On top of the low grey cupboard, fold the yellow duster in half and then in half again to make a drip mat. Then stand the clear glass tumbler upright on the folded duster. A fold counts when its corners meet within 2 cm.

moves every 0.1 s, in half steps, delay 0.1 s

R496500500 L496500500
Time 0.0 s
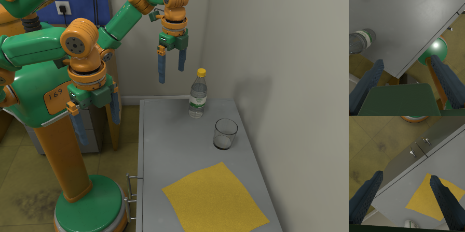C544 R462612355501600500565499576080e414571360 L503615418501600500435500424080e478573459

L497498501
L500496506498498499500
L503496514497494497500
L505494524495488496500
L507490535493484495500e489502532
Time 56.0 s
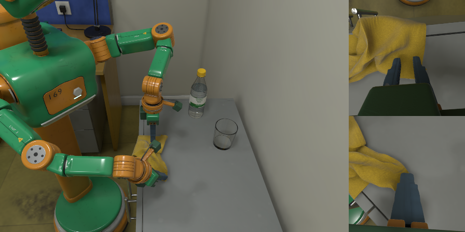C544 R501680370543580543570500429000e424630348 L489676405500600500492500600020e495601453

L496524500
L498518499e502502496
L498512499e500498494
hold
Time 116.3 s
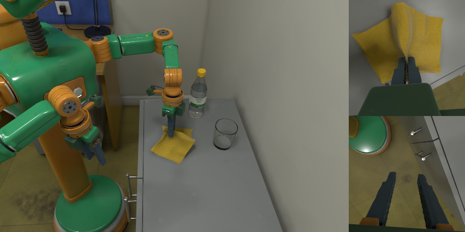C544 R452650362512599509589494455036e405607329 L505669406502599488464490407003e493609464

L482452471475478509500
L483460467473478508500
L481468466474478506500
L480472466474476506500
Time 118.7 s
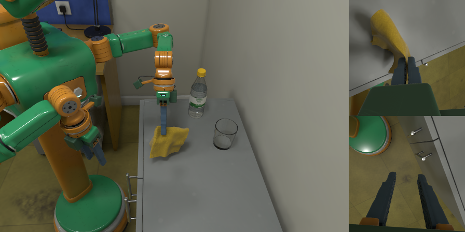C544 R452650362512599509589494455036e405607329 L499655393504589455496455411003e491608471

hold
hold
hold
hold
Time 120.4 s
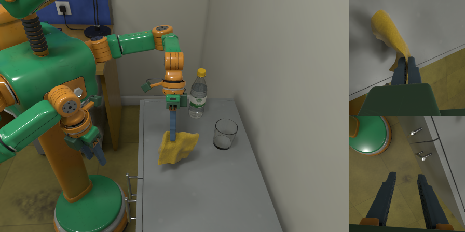C544 R452650362512599509589494455036e405607329 L506650383504589455496455411003e494605460

hold
hold
hold
hold
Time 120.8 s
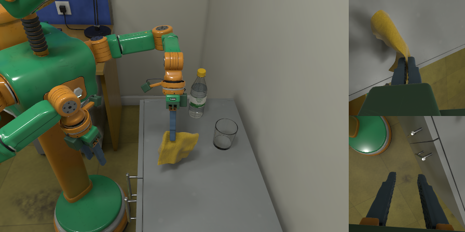C544 R452650362512599509589494455036e405607329 L506650383504589455496455411003e494605460

hold
hold
hold
hold
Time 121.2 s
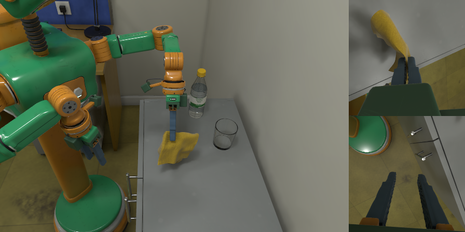C544 R452650362512599509589494455036e405607329 L506650383504589455496455411003e494605460

hold
hold
hold
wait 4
L496504520494500500500
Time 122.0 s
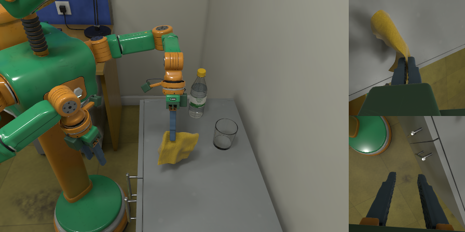C544 R452650362512599509589494455036e405607329 L506650383504589455496455411003e494605460

L491510542487500501500
L487516557482500501500
L487520562482500501500
L487526562482500501500
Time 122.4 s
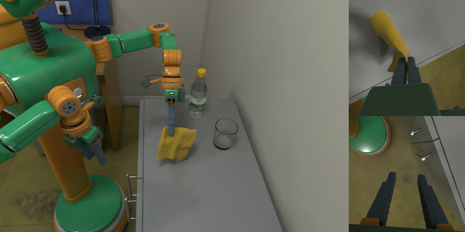C544 R452650362512599509589494455036e405607329 L505653392504584446496446416003e491608471

L488530560481500503500
L486532559481500503500
L487534557484500502500
L487538557487500501500
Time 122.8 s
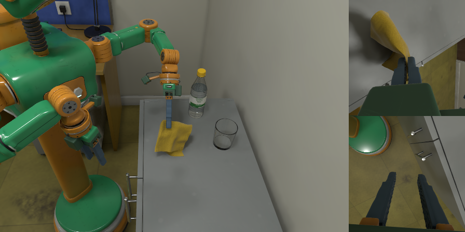C544 R452650362512599509589494455036e405607329 L503659405503576435497435424003e479612487

L489540554491500501500
L491546553
L491550548500500500500
L491550544
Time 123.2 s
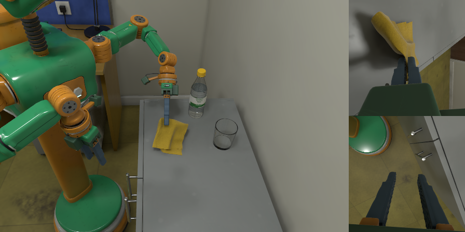C544 R452650362512599509589494455036e405607329 L501668416503572430497430428003e469613495

L491546537e482508508
L493538527
L494528519
L497514512
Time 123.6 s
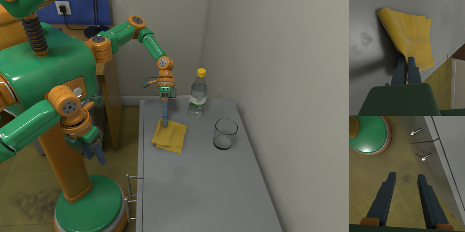C544 R452650362512599509589494455036e405607329 L500677423503572430497430428003e465614497

hold
L497500501
hold
L496496498
L496482494506502500500
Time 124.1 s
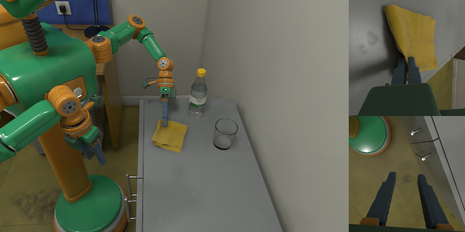C544 R452650362512599509589494455036e405607329 L500679424503572431497431428003e465614497

L496464488513502499500
L498448478522502500500
L500438468526502500500
L502434458530502500500
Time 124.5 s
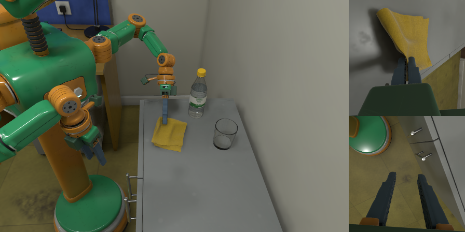C544 R452650362512599509589494455036e405607329 L499672422502578438496438422003e467612496

L505436452530502500500
L507442447530500500500
L506444444532500500500
L505450441532500500500e572476387
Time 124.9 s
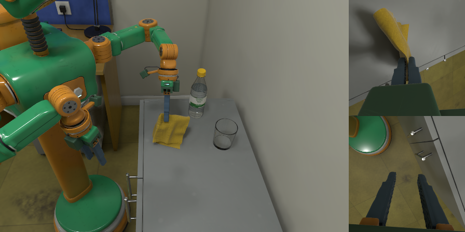C544 R452650362512599509589493455036e405607329 L501659412501591458496458410003e482611485

L505456441535502499500e557468377
L505466446535502499500e538462375
L504474454535500499500
L503482467531500498500
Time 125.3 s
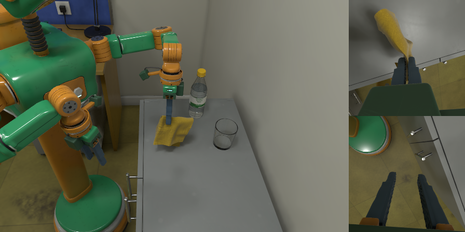C544 R452650362512599509589493455036e405607329 L503650401500598482495482402003e494605460

L499490480527500498500
L497496490
L496500498504500500500
hold
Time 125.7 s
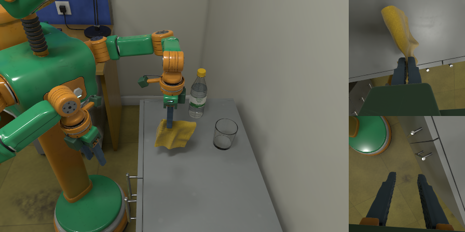C544 R452650362512599509589494455036e405607329 L503647395500600500496500400003e495601444

hold
hold
hold
hold
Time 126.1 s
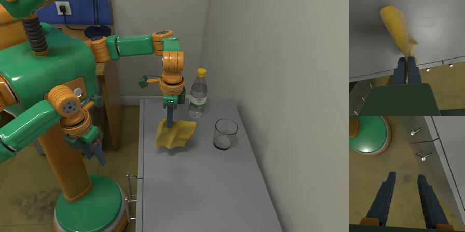C544 R452650362512599509589494455036e405607329 L503648396500600500496500400003e495601444

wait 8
L500500500500532500500
L500500500500566500500
L497500501500592500500
L496498500500604500500
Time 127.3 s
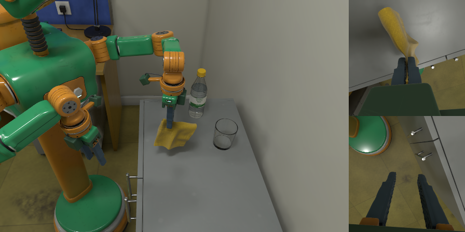C544 R452650362512599509589494455036e405607329 L503648395500600500473500404003e495602444

L497498501500612500500
L497500501500614500500e499498497
L497500501500612500500e497488501
L497498501500614500500
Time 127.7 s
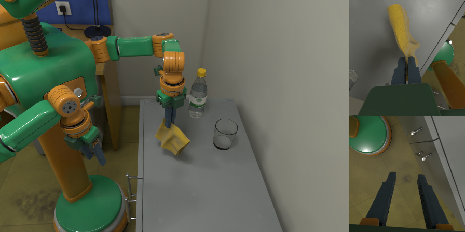C544 R452650362512599509589494455036e405607329 L503648395500600500414500449003e495602443

L497498501498614499500
L497500501498614499500
L497500501500612500500
L497500501500606500500e500500496
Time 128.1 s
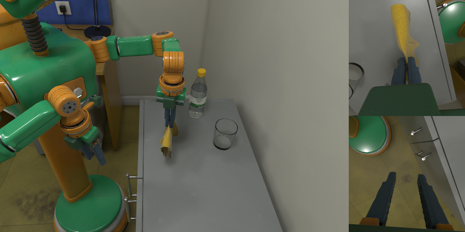C544 R452650362512599509589494455036e405607329 L503648396500600500404500527003e495602444

L498500499500592500500
L502500496498576499500
L514500476493544495500
L529500451489516491500
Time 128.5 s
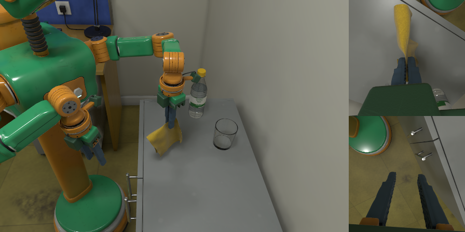C544 R452650362512599509589494455036e405607329 L504648395500600500442500581003e495602443

L542500431483504489500
L549500418479500487500
L551500413480500485500
L550500415478498485500
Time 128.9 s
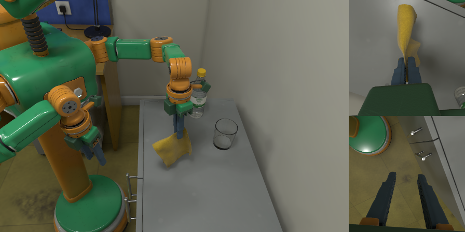C544 R452650362512599509589493455036e405607329 L512648383505599491449511585003e494603435

L548500420478498485500
L546500426480498485500
L539500436482500486500
L533500446482500486500
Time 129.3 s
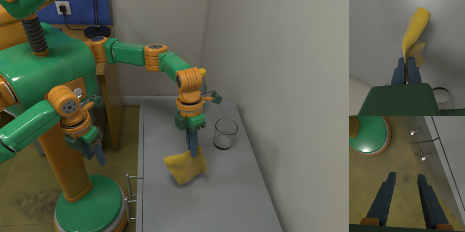C544 R452650362512599509589493455036e405607329 L522648366514597478450526583003e489603422

L526498459481498488500
L518498471483498489500
L511498485488498493500
hold
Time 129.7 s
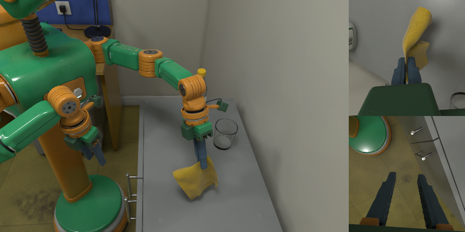C544 R452650362512599509589494455036e405607329 L528648357522592468452539579003e486604418

hold
hold
hold
hold
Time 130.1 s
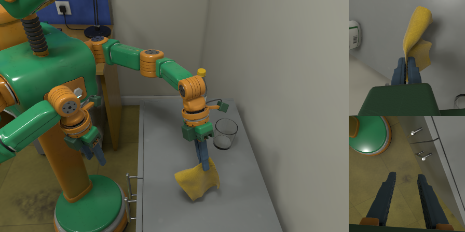C544 R452650362512599509589494455036e405607329 L529648356523591466452541578003e487604418

L495500507
hold
hold
hold
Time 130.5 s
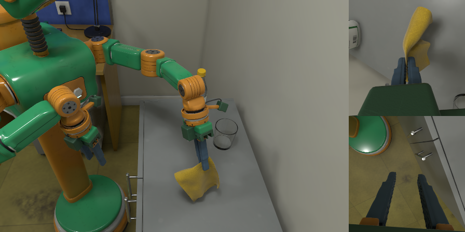C544 R452650362512599509589494455036e405607329 L529648356523591466452541578003e488605419

hold
hold
hold
hold
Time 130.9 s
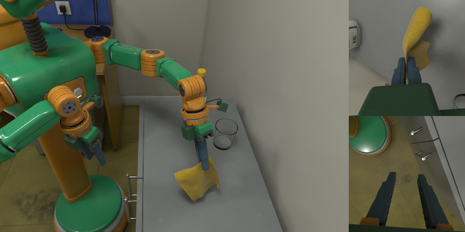C544 R452650362512599509589494455036e405607329 L528648356523591466452541578003e487605419

L496500505
L491510518495500496500
L484522533490500494500
L478532547484502491500e541530606
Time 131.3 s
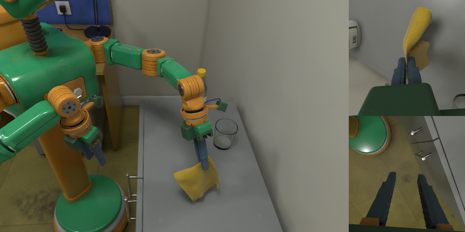C544 R452650361512599509589494455036e405607329 L528649357524590465453543577003e490606423

L475536555480502490500
L472534558479500489500
L472532558480500490500
L472530558482500491500
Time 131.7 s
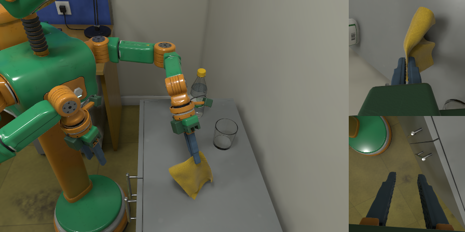C544 R452650362512599509589494455036e405607329 L524656367532582453457557570003e496612445

L473530556483502493500
L473534556485502494500
L473538554490500494500
L473544554493500495500
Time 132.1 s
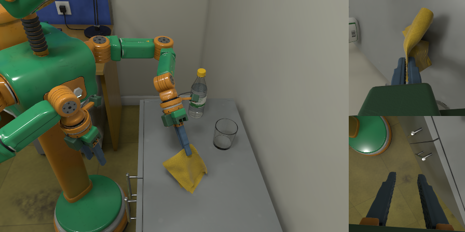C544 R452650362512599509589494455036e405607329 L519662379536574443462568563003e493617464

L475548550
L481548542
L484546534
L486540524
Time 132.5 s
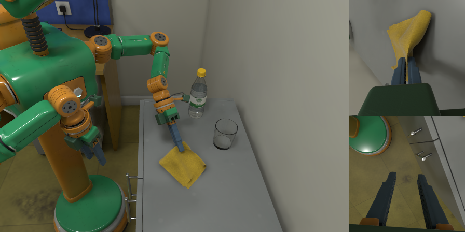C544 R452650362512599509589494455036e405607329 L514672389538571441463570561003e489619474

L488532519
L491518511
L496506505
hold
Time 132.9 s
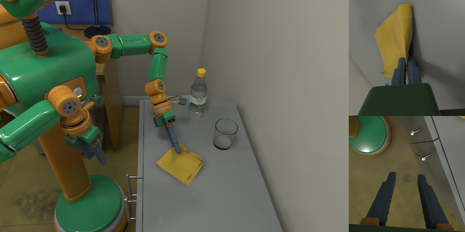C544 R452650362512599509589494455036e405607329 L512679393538571441463570561003e487620477

hold
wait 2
L499498497
hold
L501498498
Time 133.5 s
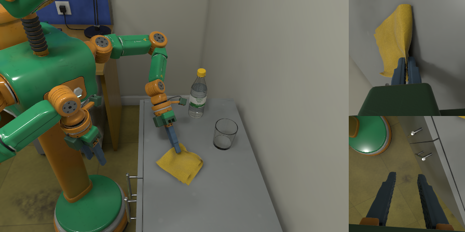C544 R452650362512599509589494455036e405607329 L512679393538571441463570561003e487620477

hold
hold
hold
L496498500500500500511
L494496504501500503517
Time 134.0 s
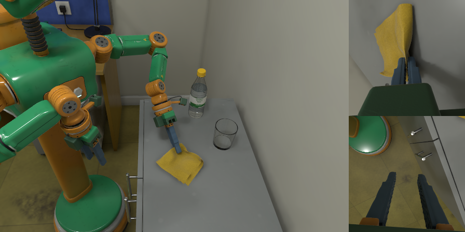C544 R452650362512599509589494455036e405607329 L513679393538571441463570561004e487620477

L494494508505500504500
L491494511509500504500
L487496516513500505500
L485498522516500509504
